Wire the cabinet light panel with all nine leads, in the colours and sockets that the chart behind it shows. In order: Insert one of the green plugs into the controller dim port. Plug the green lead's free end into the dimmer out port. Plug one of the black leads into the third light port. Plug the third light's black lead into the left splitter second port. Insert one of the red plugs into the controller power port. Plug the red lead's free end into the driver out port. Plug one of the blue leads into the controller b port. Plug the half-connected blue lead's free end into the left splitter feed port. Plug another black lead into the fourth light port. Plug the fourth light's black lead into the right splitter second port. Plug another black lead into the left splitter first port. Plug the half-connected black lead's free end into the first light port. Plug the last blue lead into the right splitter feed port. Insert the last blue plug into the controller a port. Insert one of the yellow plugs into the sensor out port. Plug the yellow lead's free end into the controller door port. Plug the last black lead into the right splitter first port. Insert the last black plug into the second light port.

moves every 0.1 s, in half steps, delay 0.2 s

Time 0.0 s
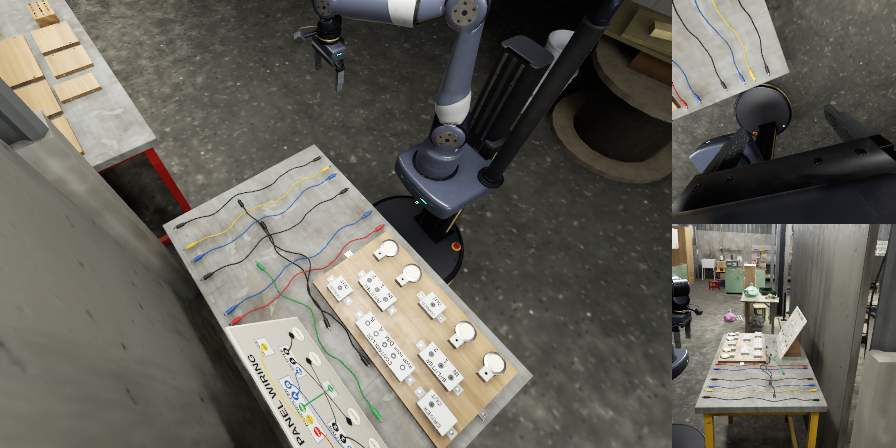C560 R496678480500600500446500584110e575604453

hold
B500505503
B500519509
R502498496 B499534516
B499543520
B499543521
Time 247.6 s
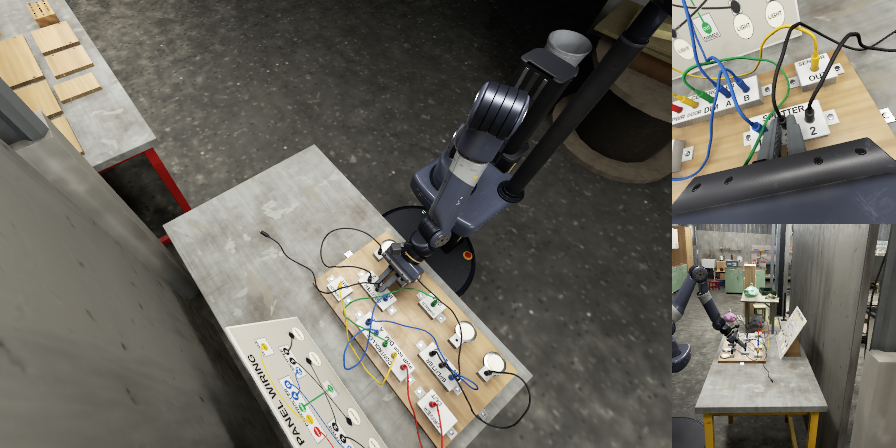C560 R535740331443570457439500579011e581619382

hold
R499496503500500500511
hold
R501496502
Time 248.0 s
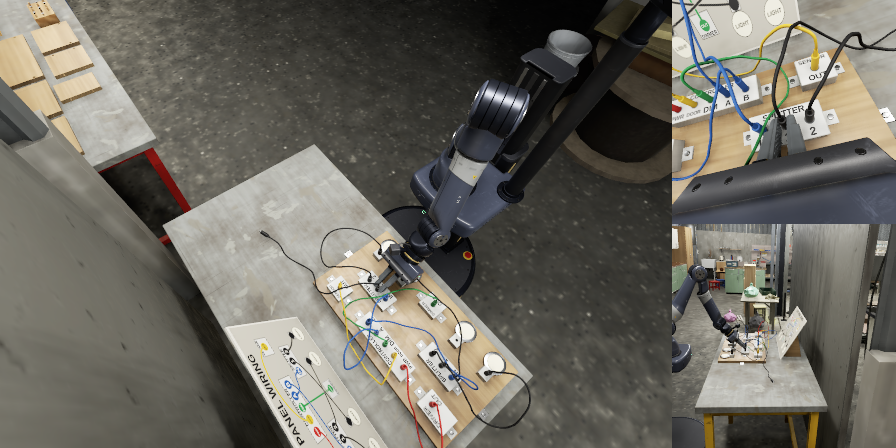C560 R535740331444571458439500579011e581619383

hold
hold
hold
R509480511
R519458521499500503500
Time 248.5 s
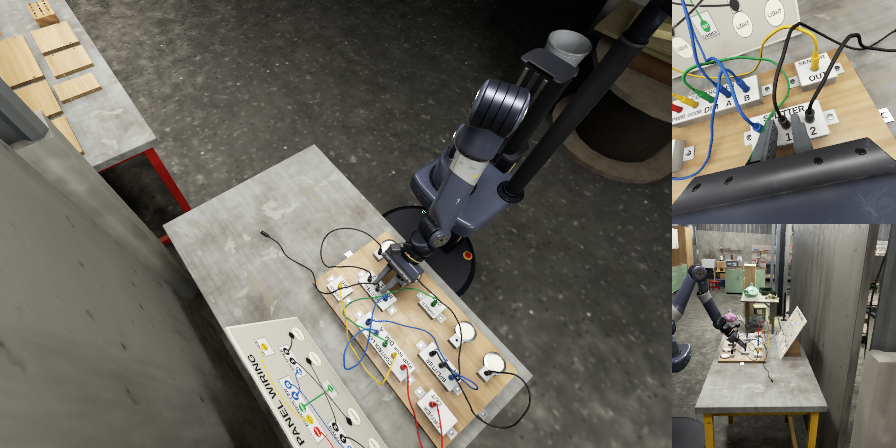C560 R535740331444571458439500579022e581619383

R521440525505496509500
R509432525512492514500
R482430529522488522500
R450438533530484529509
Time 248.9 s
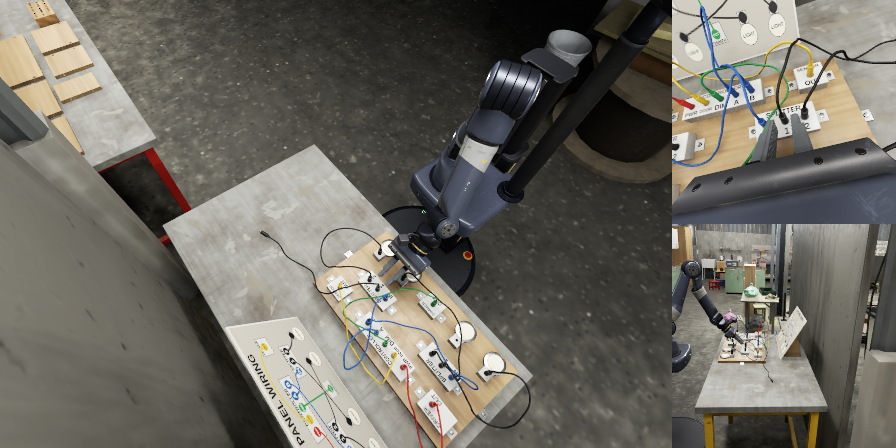C560 R538730334442570458438495578022e586613390

R423456539541480532500
R407474546547478535500
R405488547552478535500
R412494543554480531500
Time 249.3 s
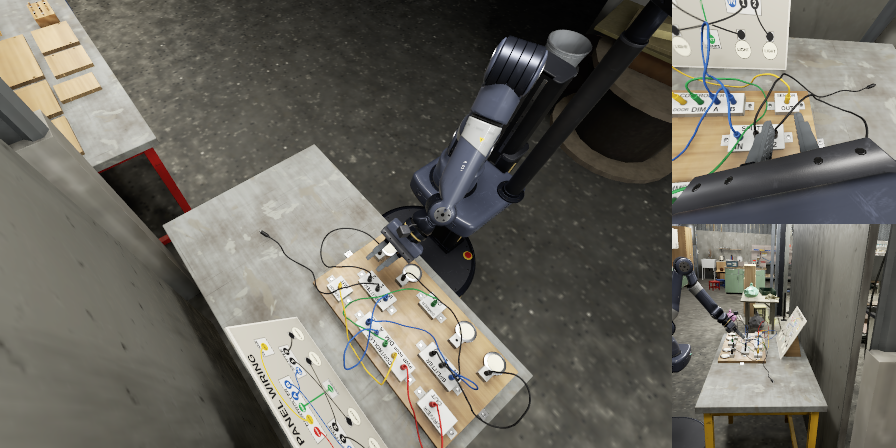C560 R526718342432566467433463564031e589608401

R416498543559482527500
R420500541558484522500
R419500539561484518500
R422498537563484515500
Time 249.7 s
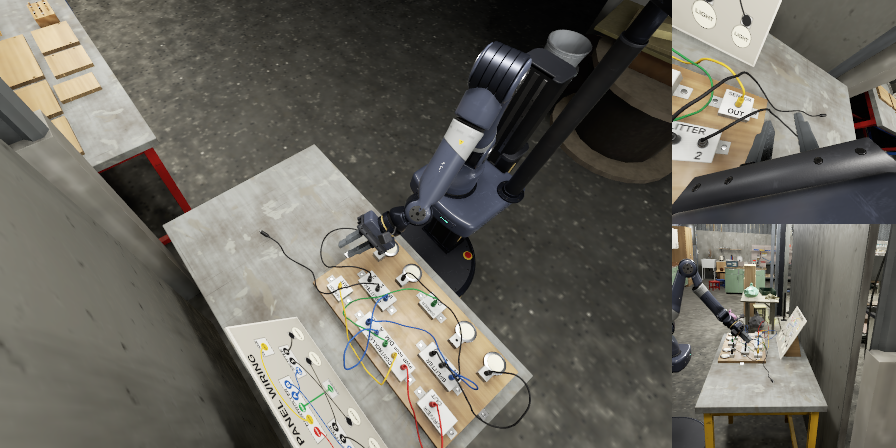C560 R507717351423561482437429531031e582611399

R423498539563484510500
R423498539563486506500
R425500538563486501500
R423500539564486496500
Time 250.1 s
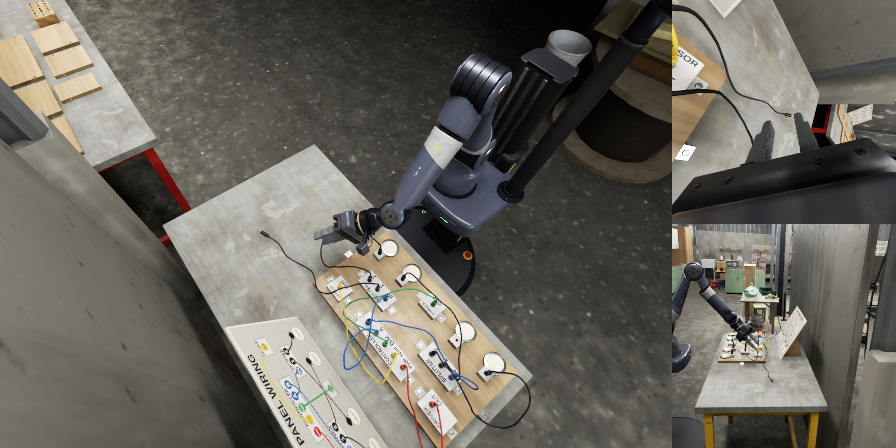C560 R489718359418558500443419488031e574615396

R421502540564488491500
R420506541564488487500
R416514543562486483500
R416526543560486480500
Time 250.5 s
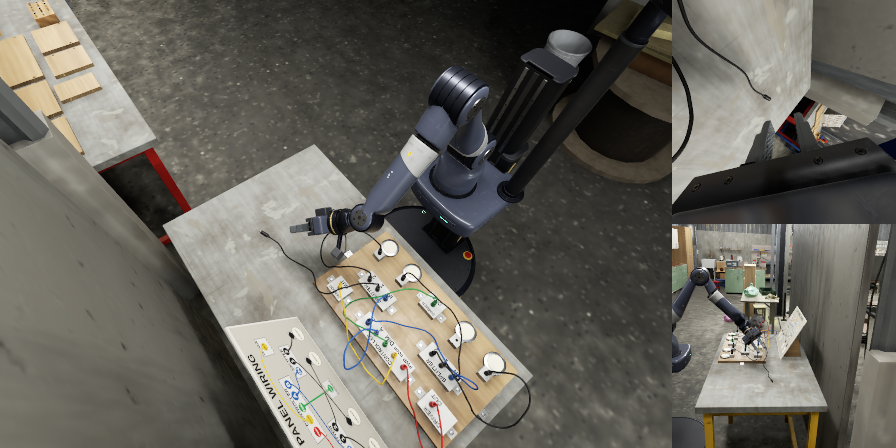C560 R472718368420557520443438447031e564621394

R427552537557486475500
R439576530553486472500
R454584524542488476500
R465582520531490482500
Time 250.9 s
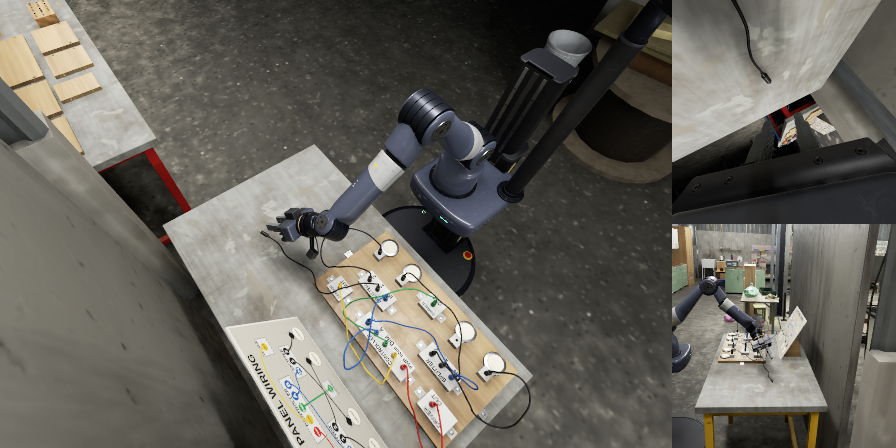C560 R455727376427558537442477422031e550632390

R478560515517494490500
R487542510
R494520506
R498506504
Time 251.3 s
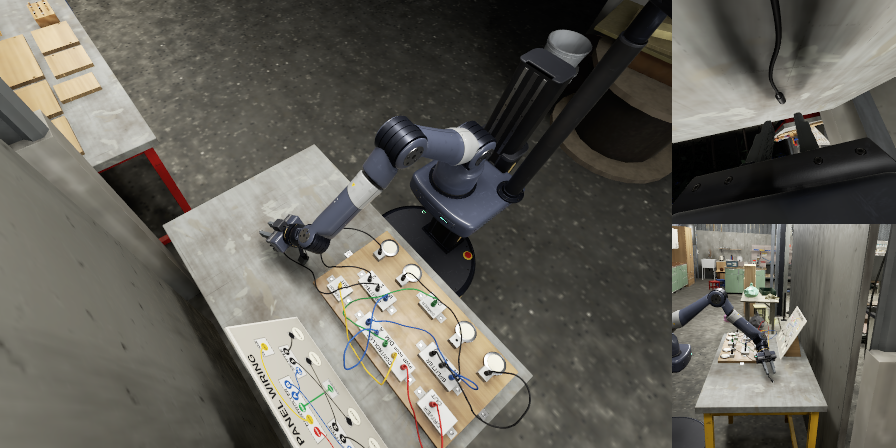C560 R448743380432558544446500416031e539648387

hold
R501500502
hold
hold
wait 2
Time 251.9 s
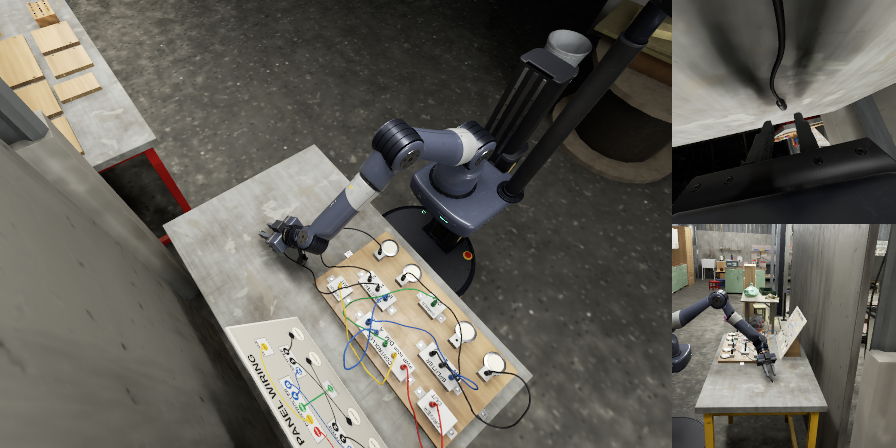C560 R447745380431558544446500416031e537650387

R494510501501500502492
R488520502
R490524503
R498520504
R501516502
R501512502
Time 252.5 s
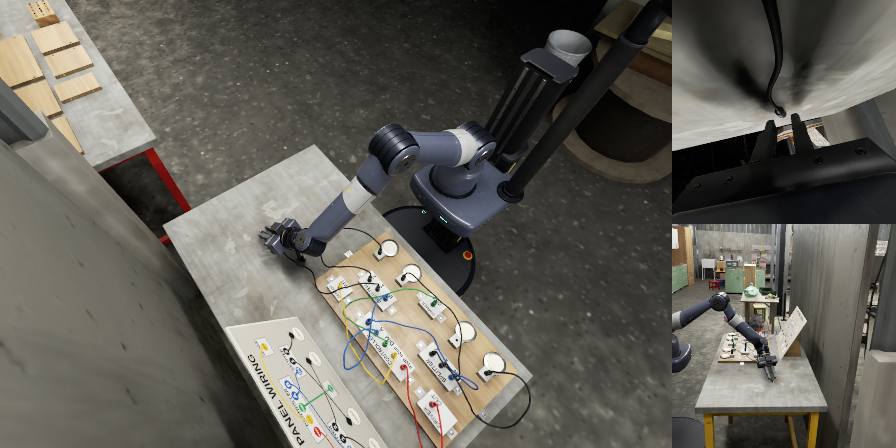C560 R445749380431557544446500416023e535654386

hold
hold
R501500502500500500477
hold
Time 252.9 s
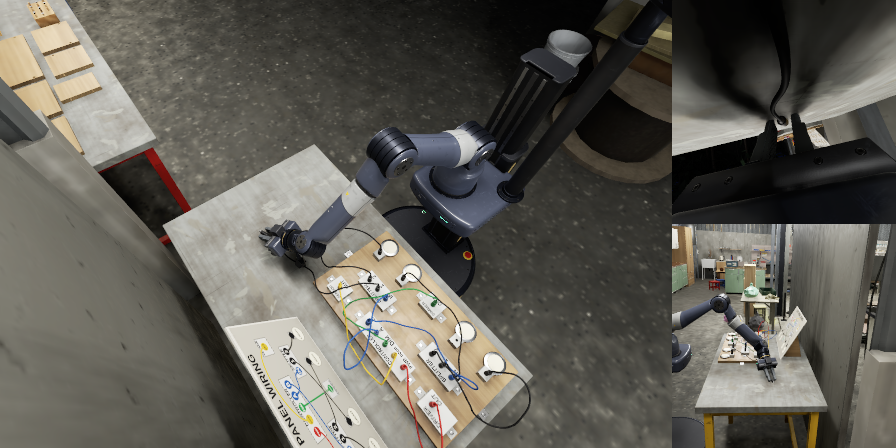C560 R445751380431557544446500416023e535655386

R500500500500500500500
hold
hold
hold
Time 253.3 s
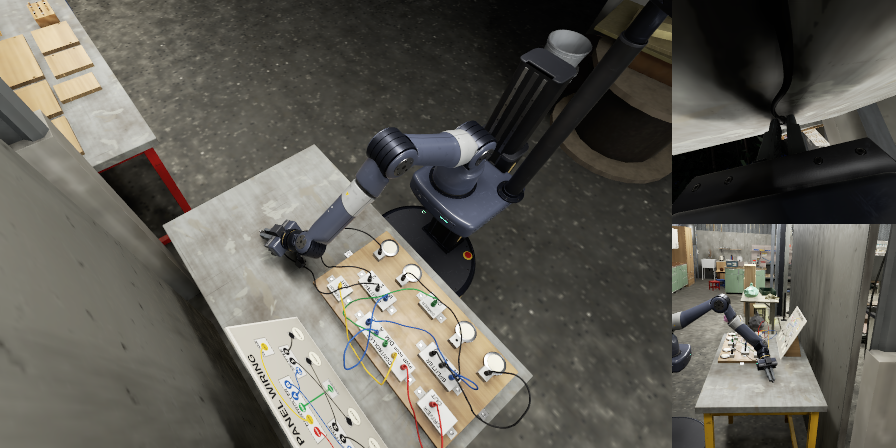C560 R445751381431557545446500416011e535656386

R503474501
R504444500498500501500
R513416499490504503500
R521398497483506507500
R530384497477506508500
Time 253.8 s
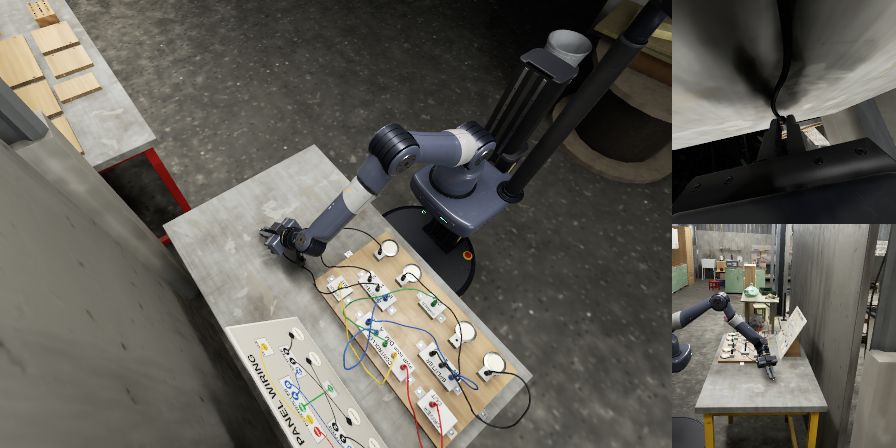C560 R445748380431557545446500416010e536652386

R536380495475508509500
R540374493471510510500
R542374492468510509500
R543376492466512510500
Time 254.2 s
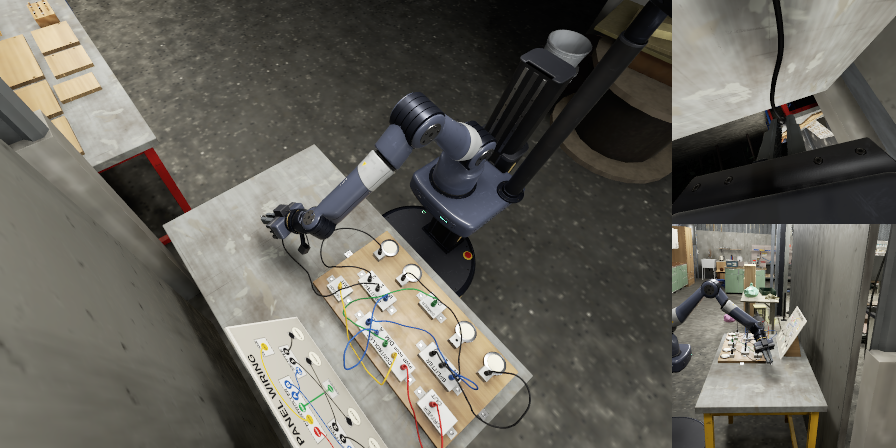C560 R450726379430559540443486419010e548633393

R549382489464512509500
R563390478461514508500
R577402466458514508500
R592430452457516506500
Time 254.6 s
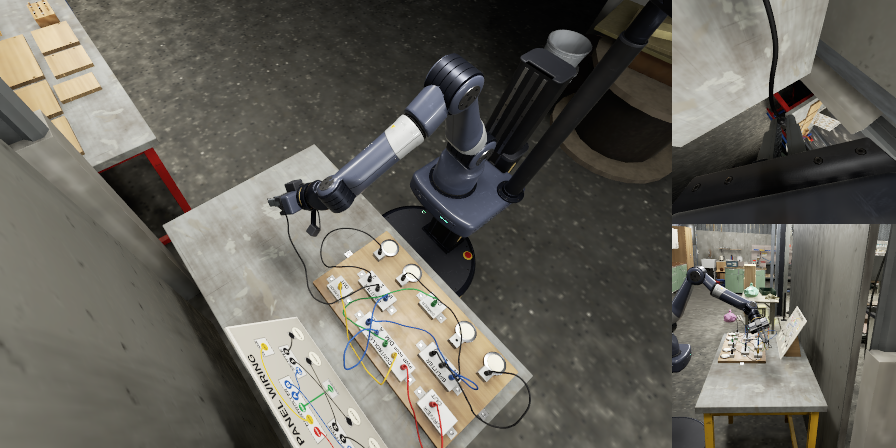C560 R461696377428563529438460432010e564617402

R603456442456516504500
R607482433455518502500
R609502429454518501500
R607516430455518498500
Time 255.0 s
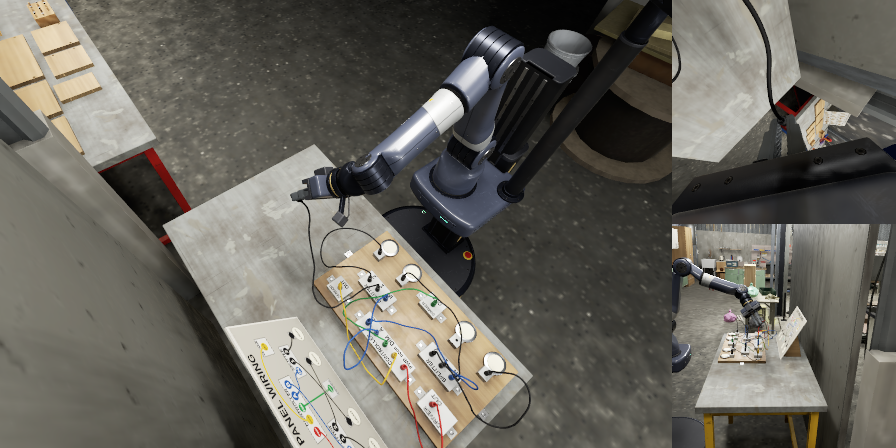C560 R477680368427566518434441453010e582608409

R608522427453520494500
R608524427454520492500
R606522428457520492500
R608522427457522490500
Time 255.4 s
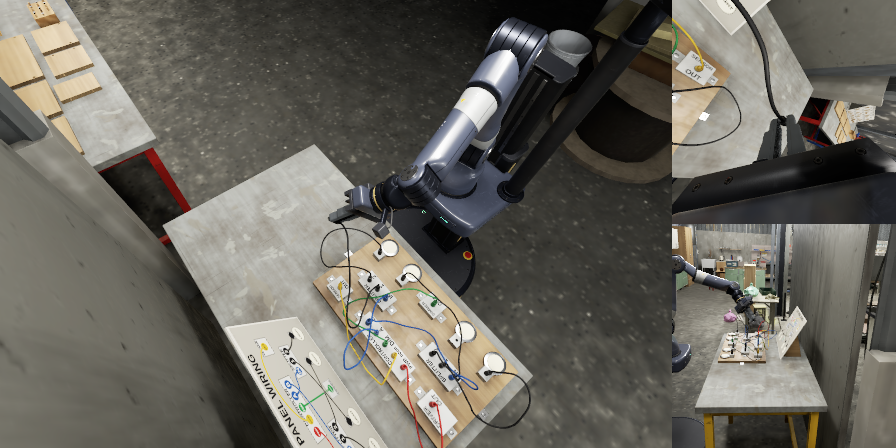C560 R504681351429571504429430490010e592605411

R608524427458522487500
R608524427460522486500
R607522426460520486500
R607522426462520485500
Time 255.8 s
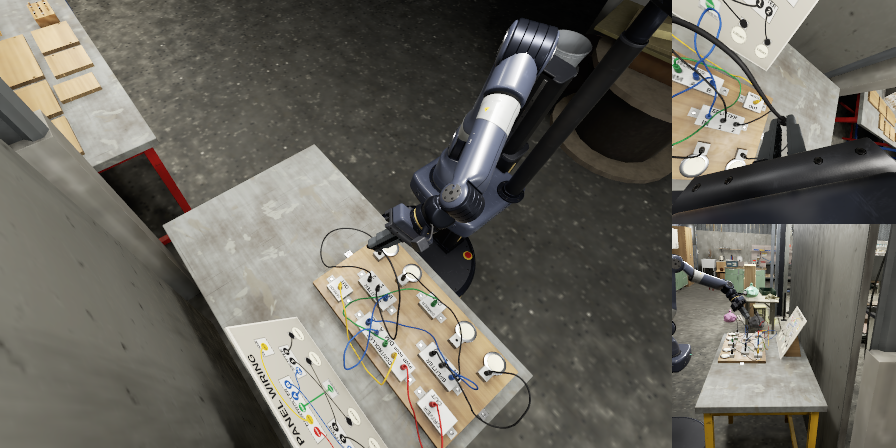C560 R527686335434575492426437523010e597605410

R609522425464522481500
R607524426468522479500
R606526427469520481500
R605534429471518482500
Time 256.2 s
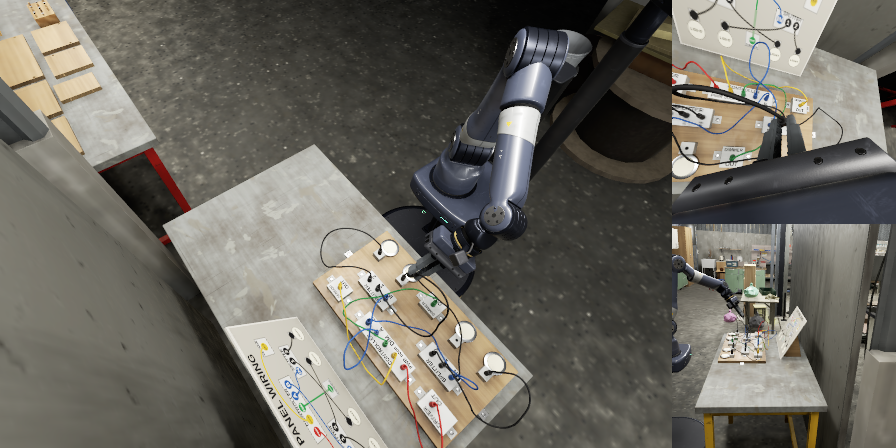C560 R551690319440578481426456550010e600606405

R600544432474518483500
R591566437477518483500
R578586447478516482500
R554606465481514483500
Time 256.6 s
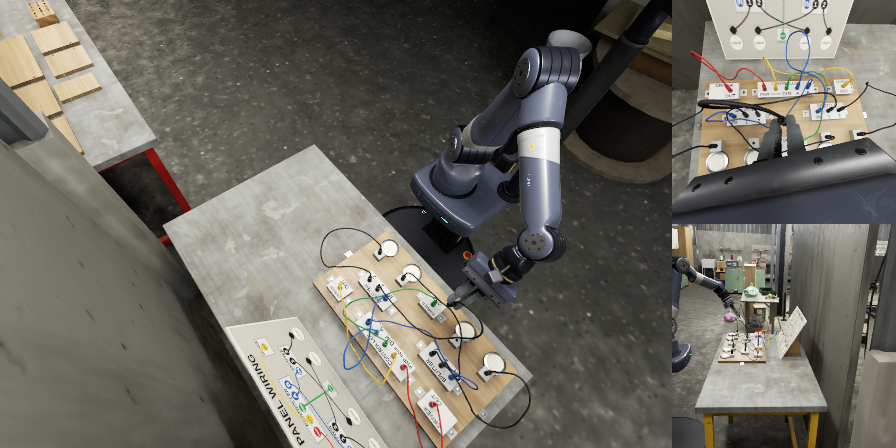C560 R573697304447580472431478568010e605609395

R535618480485512486500
R518612492490508490500
R508594498493506492500
R504568502
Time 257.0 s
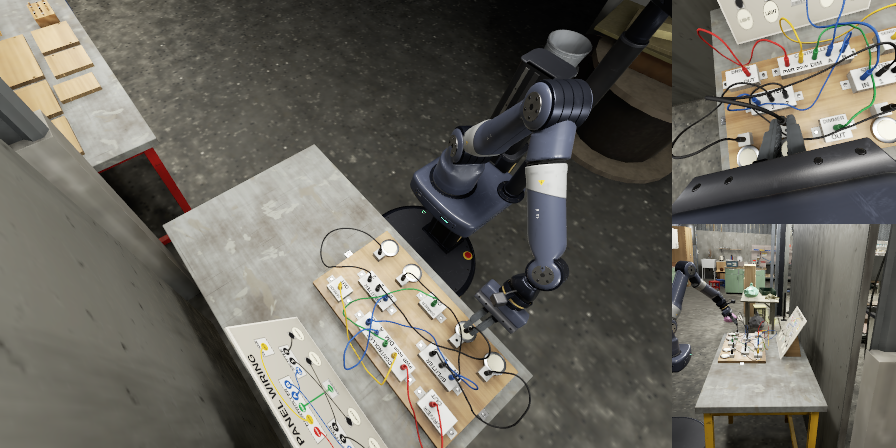C560 R586719296453582467438495578010e608617380

R502544503
R499522503
R498510501
hold
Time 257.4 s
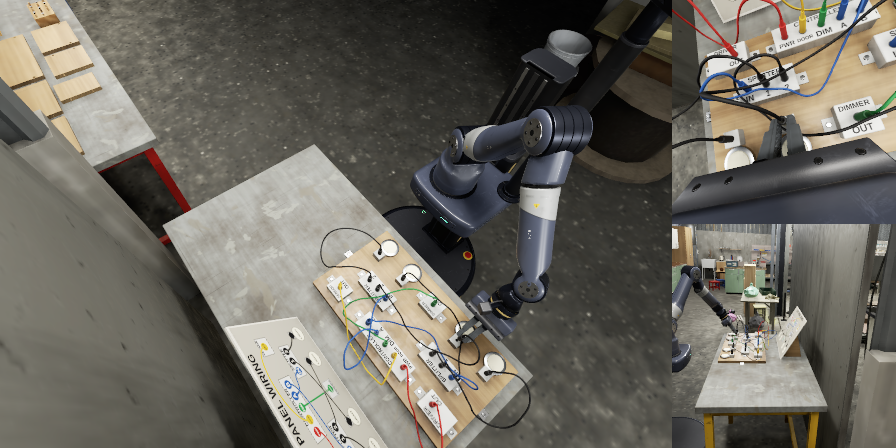C560 R588735295455583466440500580010e609623372

R499500503
hold
hold
hold
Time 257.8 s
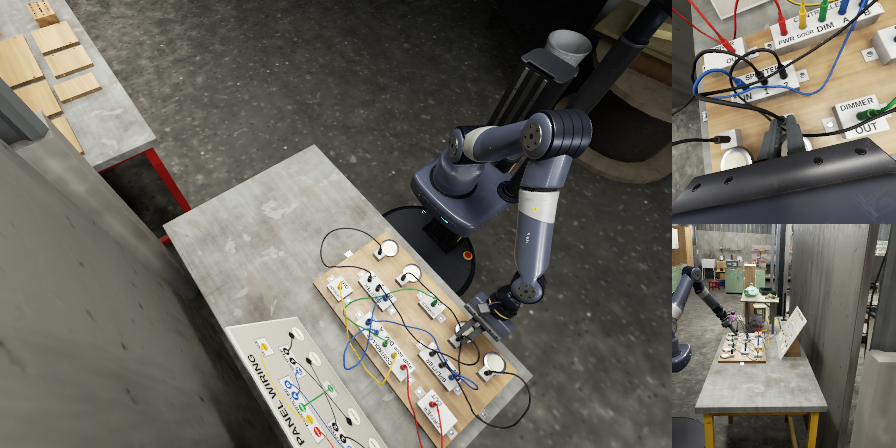C560 R588737295455583466440500580010e609624371

R501502502
R501504502
R501508502
R499510503
R499510503
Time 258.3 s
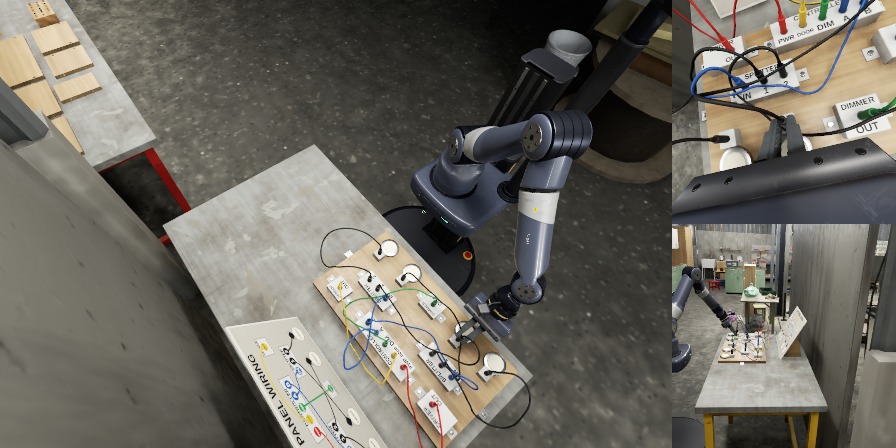C560 R588738295455583466440500580010e609624370

R499514503
R498520501499500498500
R497524499
R496528498
